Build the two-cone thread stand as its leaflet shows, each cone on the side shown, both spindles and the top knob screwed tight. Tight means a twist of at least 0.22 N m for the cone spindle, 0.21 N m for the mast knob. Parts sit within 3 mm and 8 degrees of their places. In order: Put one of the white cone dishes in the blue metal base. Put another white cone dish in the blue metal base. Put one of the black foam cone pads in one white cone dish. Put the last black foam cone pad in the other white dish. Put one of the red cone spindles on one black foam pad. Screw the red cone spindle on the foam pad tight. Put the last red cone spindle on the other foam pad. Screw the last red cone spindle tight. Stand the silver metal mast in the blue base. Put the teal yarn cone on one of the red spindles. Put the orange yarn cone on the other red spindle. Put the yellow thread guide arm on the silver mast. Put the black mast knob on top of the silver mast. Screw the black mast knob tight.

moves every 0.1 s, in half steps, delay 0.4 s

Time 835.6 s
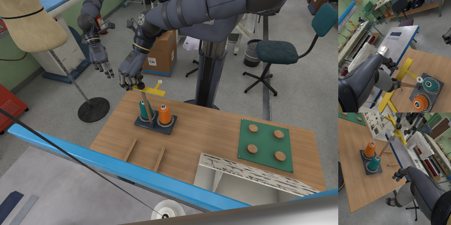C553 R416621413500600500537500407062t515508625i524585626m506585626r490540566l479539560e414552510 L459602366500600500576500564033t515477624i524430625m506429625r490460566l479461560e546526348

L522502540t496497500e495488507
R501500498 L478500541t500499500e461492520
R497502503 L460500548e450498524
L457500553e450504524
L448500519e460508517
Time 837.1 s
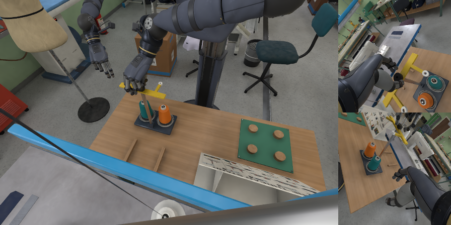C553 R416621413500600500536500407062t515508625i524585626m506585626r490540566l479539560e414552510 L465602361500600500576500565038t521482625i524429625m506429625r490460566l479461560e553526344

hold
hold
Lt501500500
hold
hold
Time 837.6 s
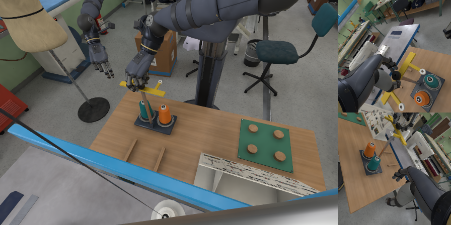C553 R416621413500600500537500407062t515508625i524585626m506585626r490540566l479539560e414552510 L464603366500600500576500565033t514477624i524429625m506429625r490460566l479461560e551525346

hold
R499500502
hold
hold
hold
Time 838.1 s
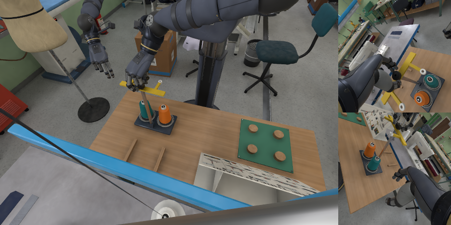C553 R416621412500600500537500407062t515508625i524585626m506585626r490540566l479539560e414552510 L464603366500600500576500564033t515477624i524429625m506429625r490460566l479461560e550525346

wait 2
L500502500t500497500i500502500m500504500
L503502499t500495500i500504500m500505500
Lm500505500
L501500498t500496500i500504500m500505500
Lt500501500i500504500m500501500
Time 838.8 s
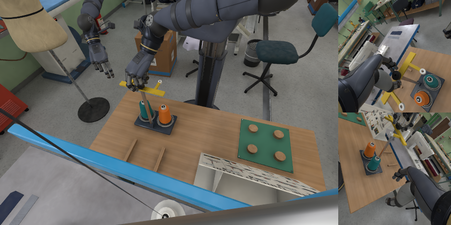C553 R416621413500600500537500407062t515508625i524585626m506585626r490540566l479539560e414553510 L464603366500600500576500564033t515477624i524429625m506429625r490460566l479461560e550525346

Li500504500
Lt501492498i499502499m500504498
Lt502477494i499507498m500511496r500499498l500500498
Lt503471490i498510496m499513494r500500497
Lt502474491i498511497m499513495l501500497
L500500500500508500500i498512496m499514494r500500497
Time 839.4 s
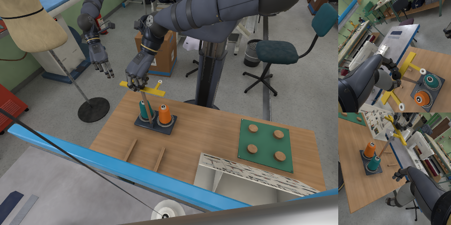C553 R416621413500600500537500407062t515508625i524585626m506585626r490540566l479539560e414553510 L464603366500600500576500564026t515476625i524435625m506434626r490460566l479461560e550525346

L500498500500516500500t502474490i498513496m500515494r500500497l501500497
L502498501500524500500t502472490i498514496r500500497
L502500501500530500500r500500497l500500498
L500498500500534500500r500500497l500500498
L500498500500534500500t501475491i498512496m500513495l500500498e522502490
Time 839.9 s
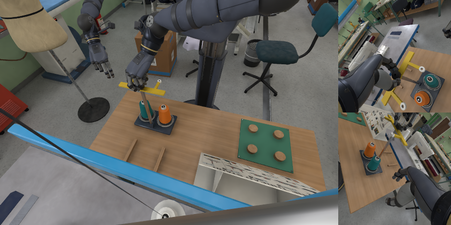C553 R416621413500600500537500407062t515508625i524585626m506585626r490540566l479539560e414553510 L464603366500600500578500562022t515471624i524434625m506435625r490460563l479461557e551526346

L500500500502532501500t500472489i498514495m500514494r500499498l500499498
L499500502502532501500t498469487i498516494m499515493
L499498502500532500500t497465485i498518494m499516493r499499499l500499499
L500498500499532502500r499499499l500499499e513502495
L500498500499530502500t496466485
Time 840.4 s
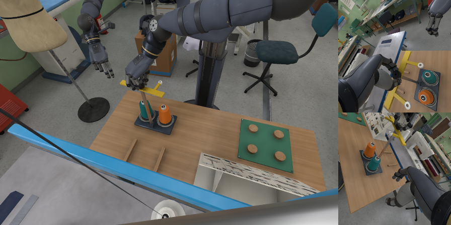C553 R416621413500600500537500407062t515508625i524585626m506585626r490540566l479539560e414552510 L465603366500600500592500538021t519471624i523434625m506436625r491460559l479461553e556527343

L501498503500530500500t495466485r500499499l500499499
L499500502500530500500
L500500500500528500500
L502498501500528500500t493467485r500498499
L501500503500528500500
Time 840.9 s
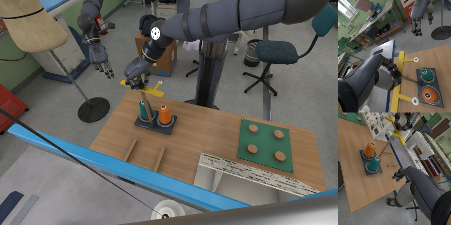C553 R416621413500600500537500407062t515508625i524585626m506585626r490540566l479539560e414552510 L464603366500600500600500510020t520471624i523434625m505438625r490459557l478459552e560528341

L501500503500528500500
L499500502500526500500
L501498503500526500500t491467485
L501498503500524500500
L499500502500524500500
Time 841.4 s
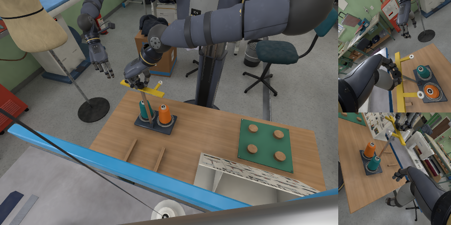C553 R416621413500600500537500407062t515508625i524585626m506585626r490540566l479539560e414552510 L464603366500600500599500484020t520470624i523434625m505438625r490457556l478458551e562534339

L501500503500522500500t489467485e496516498
L501498503500514500500
hold
hold
Lt487467485
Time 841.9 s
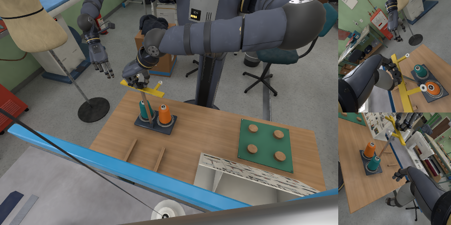C553 R416621412500600500537500407062t515508625i524585626m506585626r490540566l479539560e414552510 L464603366500600500593500462020t520470624i523434625m504438625r490457556l478458551e562541337

hold
hold
Lt495483495i500509498m501508497
Lt501500500i500500501m500501500
Lt501501500i500499500m500499500
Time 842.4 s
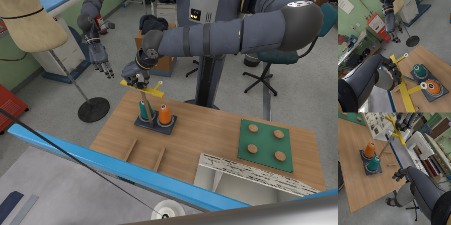C553 R416621413500600500537500407062t515508625i524585626m506585626r490540566l479539560e414553510 L464603366500600500591500458020t519470624i523434625m504438625r490457556l478458551e562541337

L501500503t500502500i499497500m500497500
Lt499503499i500496499m500496499
L502500501501500498500t497506500i500493500m500492500r500501502l500501501
Lt496506500i501496500m501492500r500504504l501503503
L501500498500500500500t496504500i501499500m502495500r500501505l501502505
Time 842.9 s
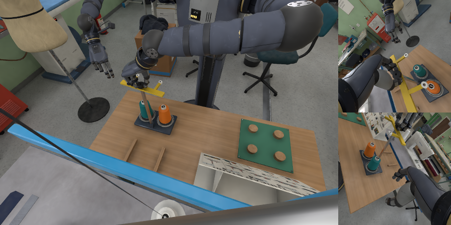C553 R416621413500600500537500407062t515508625i524585626m506585626r490540566l479539560e414553510 L464603366500600500590500457023t521473625i523432626m504437625r490457556l478458551e562541337

Lt497501500r500501503
Lm501500500r500499505l500500502
L500500500l500500502
Lt499500500
L500490500t499509500i500492500m500491500r500500502l500500502
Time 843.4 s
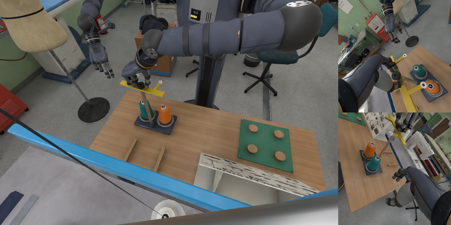C553 R416621413500600500537500407062t515508625i524585626m506585626r490540566l479539560e414553510 L464603366500600500590500457037t517479624i524427626m505428625r490460559l479461554e562542337

L500474500t499517500i500483500m500483500l500500502
L503448508
L506418522r500501501l500500502
L513408549e508440512
L521416581e505430519
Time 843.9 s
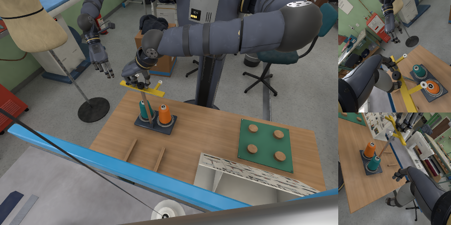C553 R416621413500600500537500407062t515508625i524585626m506585626r490540566l479539560e414553510 L464602366500600500590500457039t515480624i524426625m506426625r490459564l479461557e562541337

L526428601l501500500e500432524
L527436610e497434527
L528442612e490434533
L530448611e488436538
L528470601e486446537
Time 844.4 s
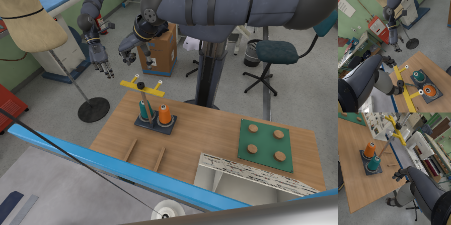C553 R416621413500600500537500407062t515508625i524585626m506585626r490540566l479539560e414553510 L467582377500600500590500457070t515496624i524411625m506411625r490460566l478461560e563529340

L522500584e481460533
L515522557
L506528527
L502522505
L501510498
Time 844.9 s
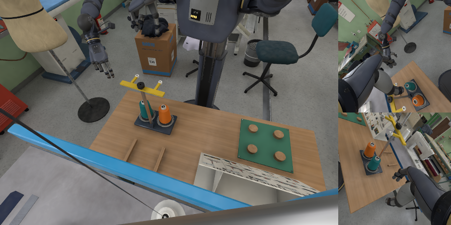C553 R416621413500600500537500407062t515508625i524585626m506585626r490540566l479539560e414553510 L475568407500600499590500457070t515496624i524411625m506411625r490460566l479461560e561511350

hold
hold
hold
L500500500
hold
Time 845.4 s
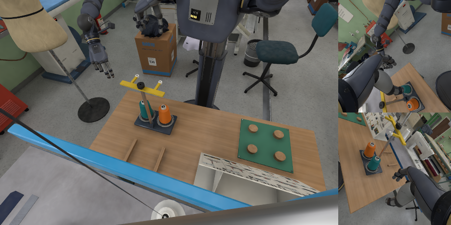C553 R416621412500600500537500407062t515508625i524585626m506585626r490540566l479539560e414553510 L476573414500600500590500457070t515496624i524411625m506411625r490460566l479461560e558508353

hold
hold
hold
hold
hold
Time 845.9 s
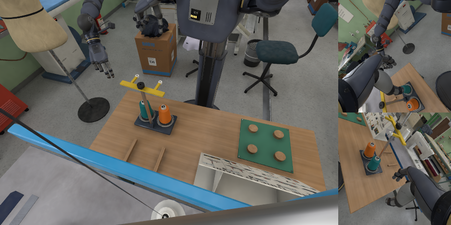C553 R416621413500600500537500407062t515508625i524585626m506585626r490540566l479539560e414553510 L476573415500600500590500457070t515496624i524411625m506411625r490460566l479461560e558508352

hold
hold
hold
hold
hold
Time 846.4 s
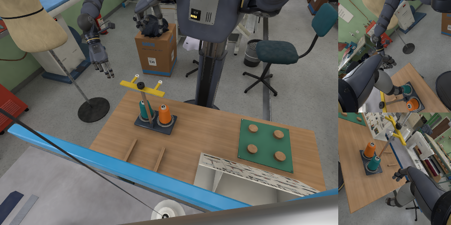C553 R416621413500600500537500407062t515508625i524585626m506585626r490540566l479539560e414553510 L476573415500600500590500457070t515496624i524411625m506411625r490460566l479461560e558508352

hold
hold
hold
hold
hold
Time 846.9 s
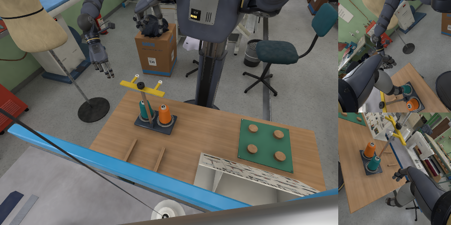C553 R416621413500600500537500407062t515508625i524585626m506585626r490540566l479539560e414553510 L476573415500600500590500457070t515496624i524411625m506411625r490460566l479461560e558508352

done
